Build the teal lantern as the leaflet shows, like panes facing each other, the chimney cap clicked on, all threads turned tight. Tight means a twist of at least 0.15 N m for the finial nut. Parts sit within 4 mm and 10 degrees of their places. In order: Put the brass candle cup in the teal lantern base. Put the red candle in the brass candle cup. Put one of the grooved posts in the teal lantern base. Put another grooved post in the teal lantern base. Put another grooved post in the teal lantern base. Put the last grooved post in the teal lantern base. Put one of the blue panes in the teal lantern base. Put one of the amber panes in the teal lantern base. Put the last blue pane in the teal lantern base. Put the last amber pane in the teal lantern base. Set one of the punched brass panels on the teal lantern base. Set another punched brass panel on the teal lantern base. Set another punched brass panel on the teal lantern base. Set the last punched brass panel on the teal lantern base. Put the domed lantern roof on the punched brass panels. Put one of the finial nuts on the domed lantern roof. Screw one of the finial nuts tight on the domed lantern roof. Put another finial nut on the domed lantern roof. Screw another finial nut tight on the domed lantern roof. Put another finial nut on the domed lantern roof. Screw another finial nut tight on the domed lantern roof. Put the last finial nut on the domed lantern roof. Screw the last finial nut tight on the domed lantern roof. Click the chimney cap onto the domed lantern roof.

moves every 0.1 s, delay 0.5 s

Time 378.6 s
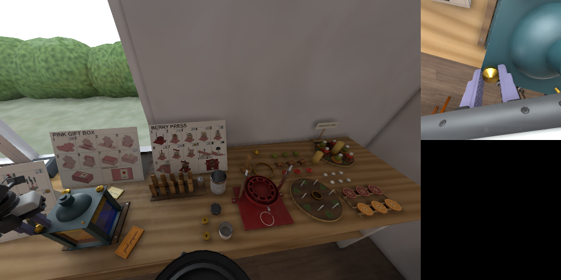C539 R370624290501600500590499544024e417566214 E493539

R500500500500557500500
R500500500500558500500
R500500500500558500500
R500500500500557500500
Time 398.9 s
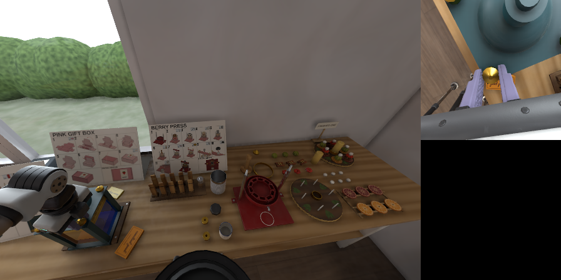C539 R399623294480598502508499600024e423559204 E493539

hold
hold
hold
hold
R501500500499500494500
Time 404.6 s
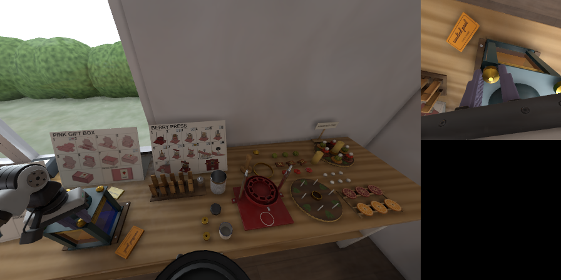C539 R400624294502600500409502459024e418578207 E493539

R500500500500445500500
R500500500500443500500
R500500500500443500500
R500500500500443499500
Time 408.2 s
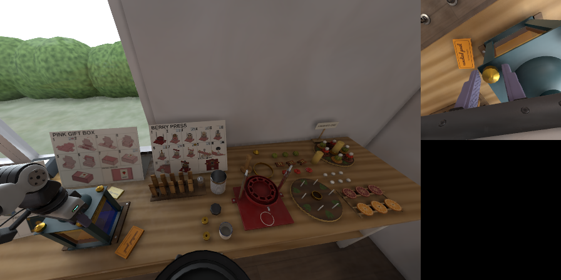C539 R400624294501600500401501515034e423552208 E493539

hold
R500500500500523500500e498508498
R500500500500546500500
R500500500500556500500
R500500500500556500500
R500500500500557500500e496517498
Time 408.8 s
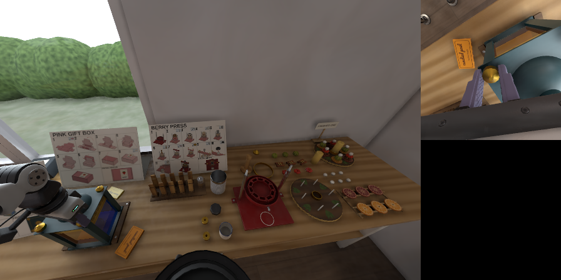C539 R400624294501600500401501515024e423552208 E493539

R500500500501557500500
R500500500501557500500
R500500500501557500500
R500500500501557501500
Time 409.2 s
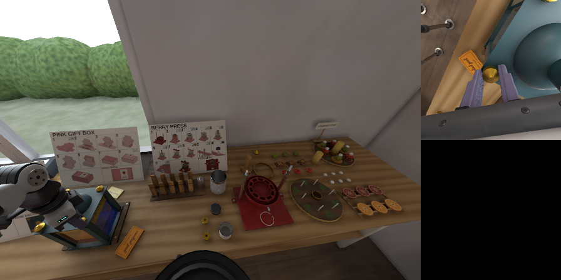C539 R400624294502600500435501576024e422558207 E493539

R500500500501557500500
R500500500501557500500
R500500500501557500500
R500500500501557500500
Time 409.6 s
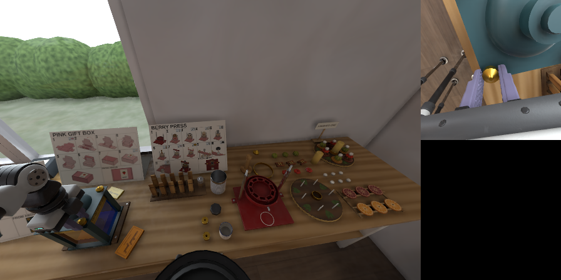C539 R400624294502600500512500599024e420563207 E493539

R500500499500557500500
R500500499500557500500
R500500499500557500500
R500500499500557500500e499510499
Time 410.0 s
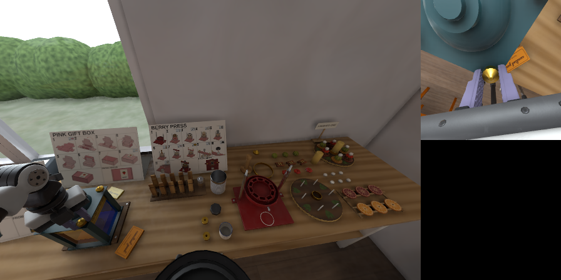C539 R400624294501600500581499559024e420567206 E493539

R500500499500557500500
R500500499500557500500
R500500499501557500500
R500500499501557500500
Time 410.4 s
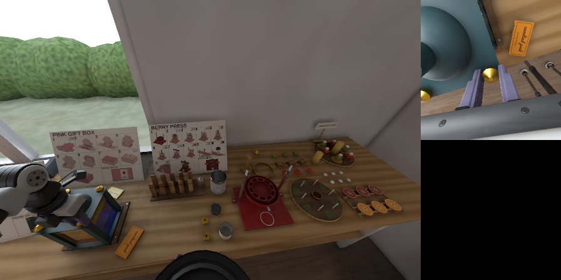C539 R400624294501600500598499481024e419571206 E493539

R500500499501557501500
R500500499500558501500
R500500500500558500500
R500500500500557500500
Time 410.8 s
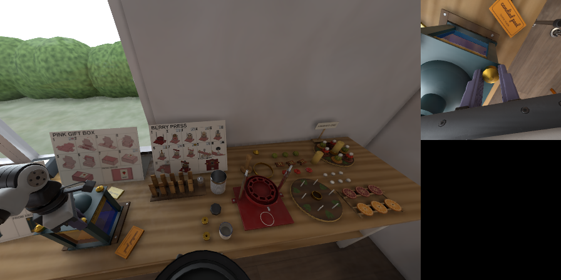C539 R400624294502600500553499415024e419574206 E493539

R500501499500557500500e499508502
R500500499501557500500
R500500499501553500511
R500500500500534500500
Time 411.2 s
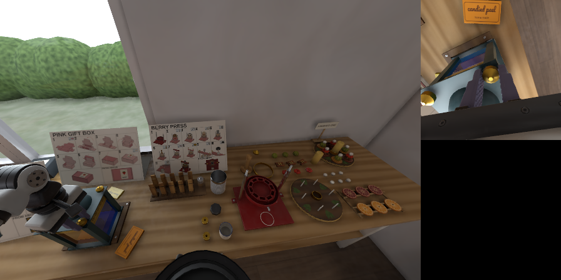C539 R400624294501600500483500401024e419576206 E493539

R500500500500514500500
hold
R500500500500496500500
R500500500500476500500
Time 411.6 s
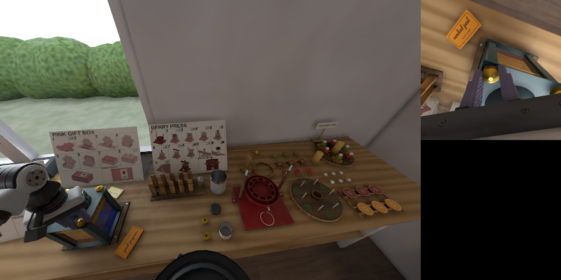C539 R400624294502600500417501445024e418578207 E493539

R500500500500456500500
R500500500500445500500
R500500500500443500500
R500500500500443500500
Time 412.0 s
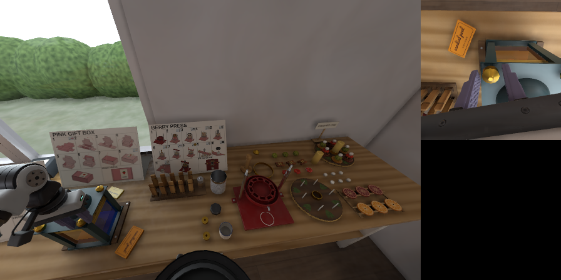C539 R400624294502600500408501462035e418579207 E493539

R500500500500443499500
R500500500500443499500e500499500
R500500500500443500500
R500500500499443500500
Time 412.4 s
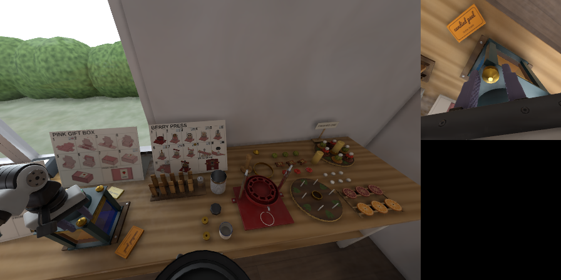C539 R400624294501600500455501411035e419577207 E493539

R500500500499443499500
R500500500500443500500
R500500500500443500500
R500500500500443500500
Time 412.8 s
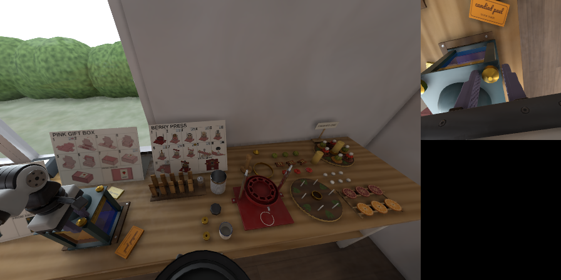C539 R400624294501600500534500406035e419576206 E493539

R500500500500443500500
R500500500500443500500
R500500500500443500500
R500500500500443500500
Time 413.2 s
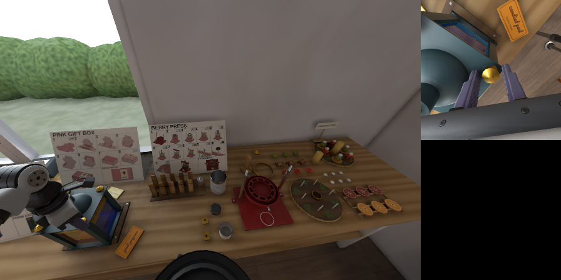C539 R400624294501600500592499461035e419572206 E493539

R500500500500443500500
R500500500500443500500
R500499500500443499500
R500500500500443499500e501494501
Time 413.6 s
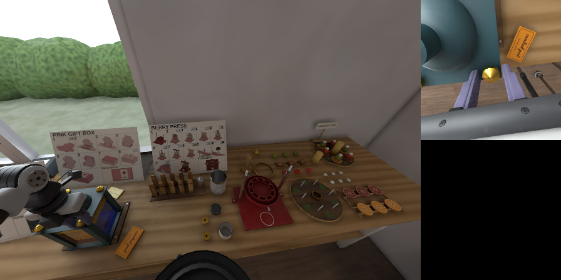C539 R400624294501600500591499541035e420569206 E493539

R500500500500443500500
R500500500500443500500
R500499500500443500500
R500500500500443500500
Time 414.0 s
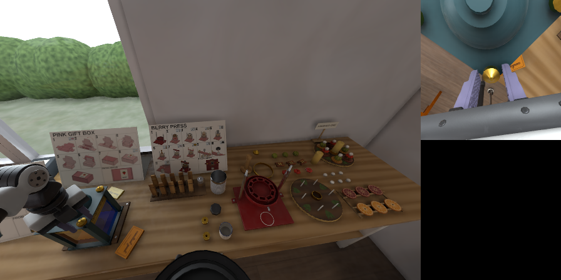C539 R400624294501600500541500591035e420566206 E493539

R500500500499443500500
R500500500500443499500
R500500501500447499500
R500500500500466500500e501495501
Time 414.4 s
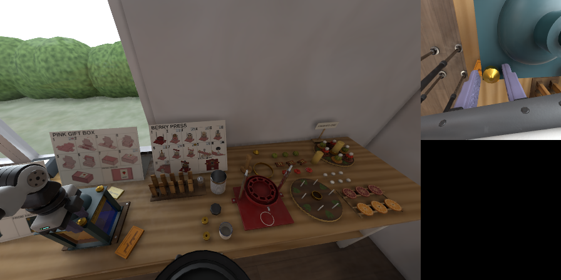C539 R400624294501600501452500588035e421560206 E493539

R500499500500487500500
R500500500500498500500
R500500500500500500482
hold
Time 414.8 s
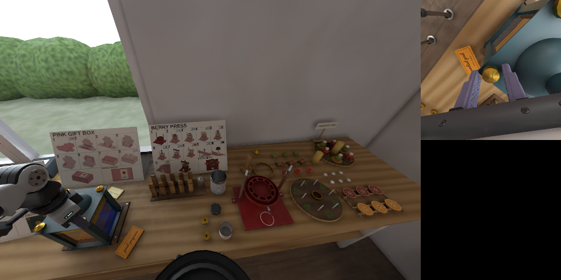C539 R400624294502600500403502526035e423554207 E493539

hold
hold
hold
hold
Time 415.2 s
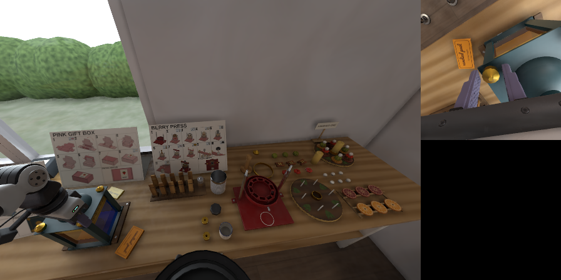C539 R400624294501600500401501514035e422554207 E493539

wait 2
R500500500500523500500
R500500500500546500500
R500500500500556500500
R500500500500557500500
R500500500500557500500
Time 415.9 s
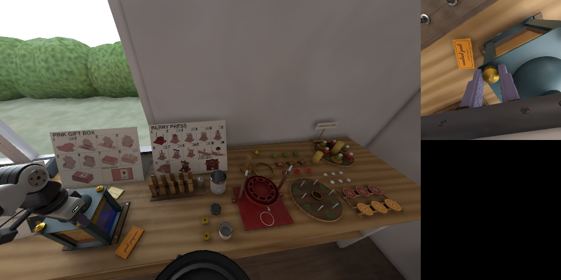C539 R400624294501600500401501515024e422554207 E493539

R500500500501557500500
R500500500501557500500e497516499
R500500500501557500500
R500500500501557501500
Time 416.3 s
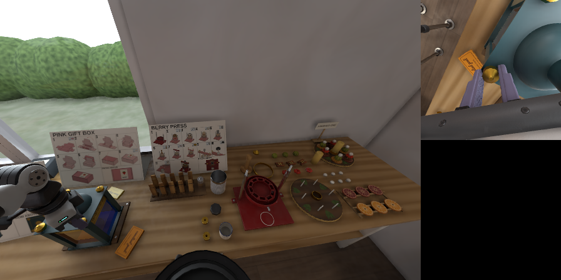C539 R400624294502600500428501569024e422558207 E493539

R500500500501557501500
R500500500501557500504
R500500500500557500500
R500500499500557500500
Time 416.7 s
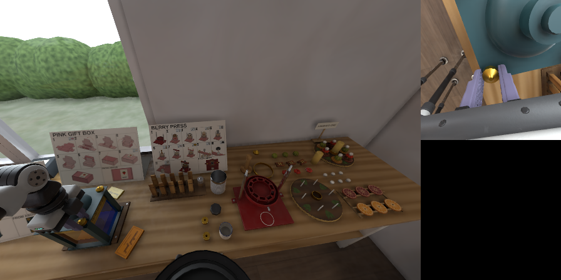C539 R400624294502600500512500599024e420564206 E493539

R500500499500557500500
R500500499500557500500
R500500499500557500500
R500500499500557500500e499511499
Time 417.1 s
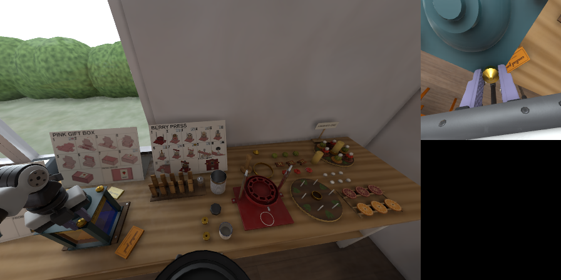C539 R400624294501600500581499559024e420568206 E493539

R500500499500557500500
R500500499500557500500
R500500499501557500500
R500500499501557500500
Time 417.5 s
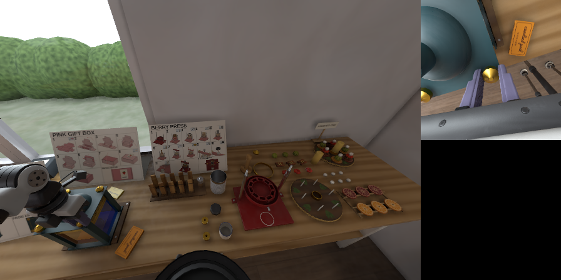C539 R400624294501600500598499481024e419571206 E493539

R500500499501557501500
R500500499500557501500
R500500500500557501500
R500501500500557500500
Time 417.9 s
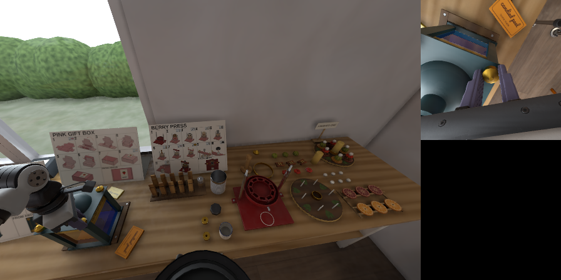C539 R400624294502600500561499421024e419574207 E493539

R500501500500557500500
R500501500500557500500
R500501500501554500511e500509499
R500500500501535500500
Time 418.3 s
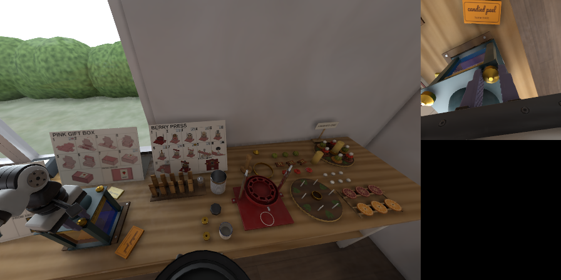C539 R400624294501600500483500401024e419576207 E493539

hold
R500500500500502500500
hold
hold
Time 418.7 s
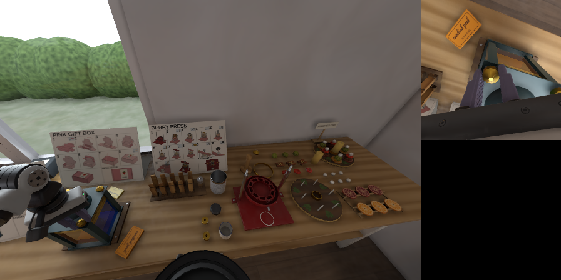C539 R400624294501600500412501452024e418579207 E493539

R500500500500496500500
R500500500500477500500
R500500500499457500500
R500500500499446500500
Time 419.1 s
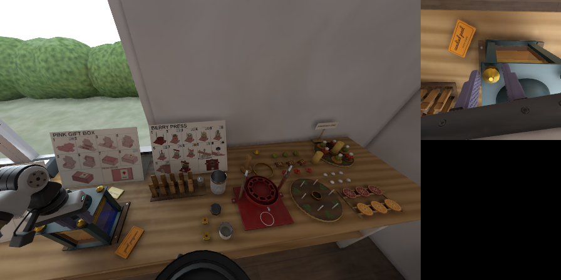C539 R400625294501600500407501463035e418580207 E493539

R500500500500444500500
R500500500500443500500
R500500500500443499500
R500500500500444499500
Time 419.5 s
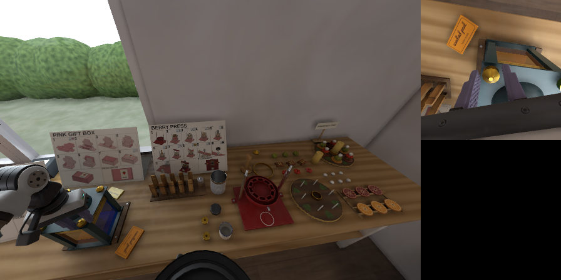C539 R400625294501600500417501444035e418580207 E493539

R500500500500444500500
R500500500500444500500
R500500500500443500500
R500500500500443500500e501496499
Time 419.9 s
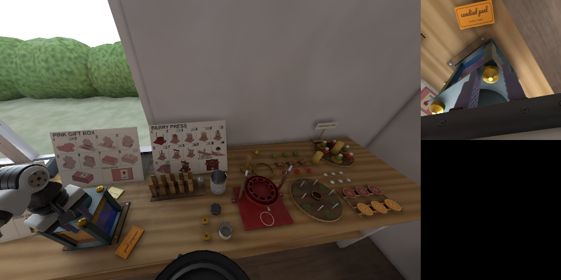C539 R400625294501600500493500400035e419577207 E493539

R500500500500444500500
R500500500500444499500
R500500500500443499500
R500500500500443500500
